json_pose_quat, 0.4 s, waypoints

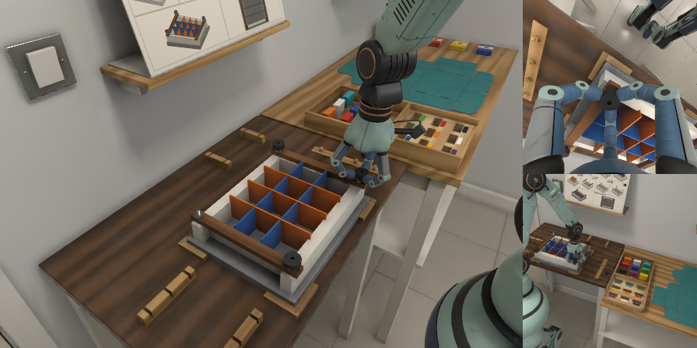R 287 -165 83, 2 -1 -100, -4 100 -1, 22, tips 0 -20 131, 16 9 131, -16 11 132. Base. Camera 115 436 554, 46 -65 -61, -82 -57 -2
{"arm": {"position": [0.287, -0.165, 0.083], "rotation": [0.009, -0.022, 1.000, -0.003], "gripper": 0.022, "thumb": [0.000, -0.020, 0.131], "index": [0.016, 0.009, 0.131], "middle": [-0.016, 0.011, 0.132]}, "base": [0.000, 0.000, 0.000]}

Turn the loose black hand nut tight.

{"arm": {"position": [0.288, -0.166, 0.084], "rotation": [0.009, 0.442, 0.897, 0.001], "gripper": 0.007, "thumb": [0.000, -0.003, 0.120], "index": [-0.007, -0.004, 0.112], "middle": [0.006, -0.004, 0.113]}, "base": [-0.001, 0.000, 0.000]}
